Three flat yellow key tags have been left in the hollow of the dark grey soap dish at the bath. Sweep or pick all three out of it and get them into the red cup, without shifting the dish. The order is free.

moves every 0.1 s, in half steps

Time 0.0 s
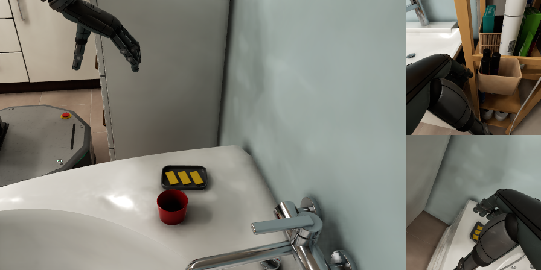C537 R438601454500600500598500520114t518487647i525624648m505625649r485625645l467623622e367513383 L412585761537588530563500423114t518513647i525376648m505376649r485375645l467377622e329565718

R496498497 L497498499
Rm500498500
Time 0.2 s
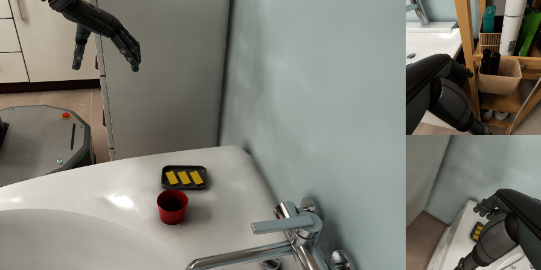C537 R438601454500600500598500520114t518487647i525624648m505625649r485625645l467623622e367513383 L412584761537588530563500423114t518513647i525376648m505376649r485375645l467377622e329565718

Ri497500500m500477498r500488501l500497501
R499498498i495500500m500448482r500451492l502474508
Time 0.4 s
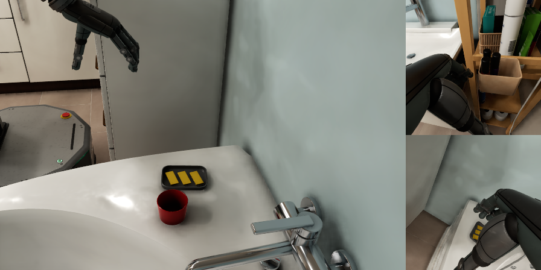C537 R438601454500600500598500520112t518487647i523624648m505610648r485617646l467620624e367513383 L412585761537588530563500423114t518513647i525376648m505376649r485375645l467377622e329565718

Ri494500499m502436454r502430465l507437495
Rm503454449r503441437l509428462
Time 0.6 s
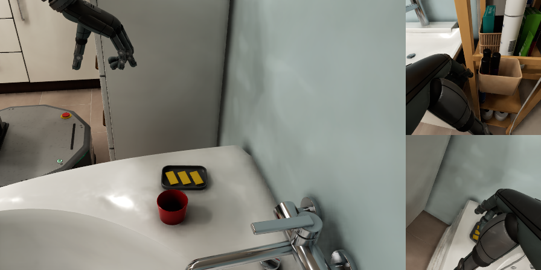C537 R438601454500600500598500520086t518487647i519621649m506561617r486561623l471574626e367514383 L412585761537588530563500423114t518513647i525376648m505376649r485375645l467377622e329565718

Rm502481464r503473445l506454446
Rl501487457
